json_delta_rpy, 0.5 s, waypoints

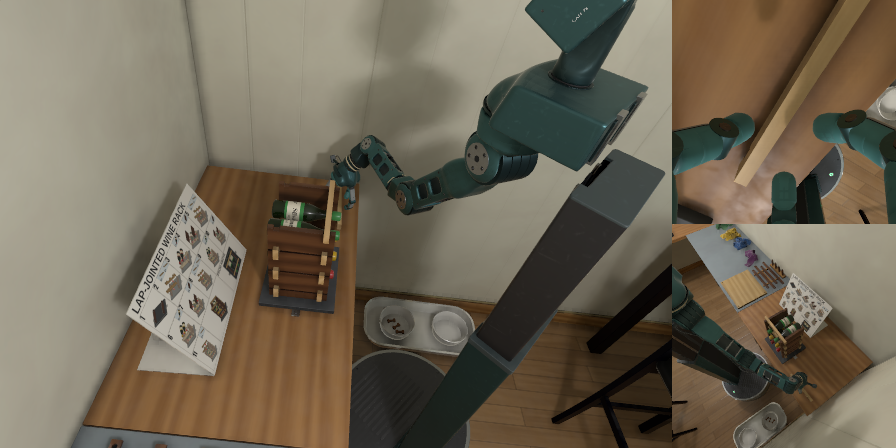R 555 -131 66, 0 1 -100, -71 -70 -1, 47, tips 0 -32 152, 27 16 152, -27 16 152. Base. Camera -127 710 1026, 45 -55 -71, -70 -71 10

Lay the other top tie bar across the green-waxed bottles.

{"arm": {"position": {"x": -0.3, "y": -1.7, "z": -41.0}, "rotation": {"roll": 0.0, "pitch": 0.1, "yaw": 0.0}, "grip": 0.21, "thumb": {"thumb_x": 0.0, "thumb_y": 9.8, "thumb_z": 0.0}, "index": {"index_x": -7.3, "index_y": -3.9, "index_z": 0.0}, "middle": {"middle_x": 7.1, "middle_y": -3.8, "middle_z": 0.0}}}
